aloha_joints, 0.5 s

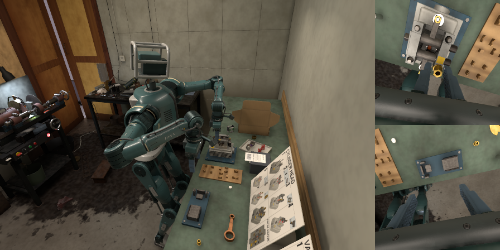R joints 130 77 -110 115 107 -104 39, 359 -361 283, -1 1 -100, -2 -100 -1, 80. L joints 95 25 -97 109 93 -84 -91, 391 48 150, 0 0 -100, 9 -100 0, 24. Torso joints 450. Base. Camera 552 -1034 882, -26 82 -51, 96 27 -6
[1.666, 0.437, -1.698, 1.906, 1.624, -1.462, -1.588, 0.22, 2.263, 1.346, -1.919, 2.006, 1.861, -1.810, 0.687, 0.73, 0.450, 0.000, 0.000, 0.000]

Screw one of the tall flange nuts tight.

[1.684, 0.435, -1.718, 1.909, 1.636, -1.446, -0.408, 0.22, 2.264, 1.345, -1.919, 2.005, 1.862, -1.811, 0.688, 0.73, 0.450, 0.000, 0.000, 0.000]
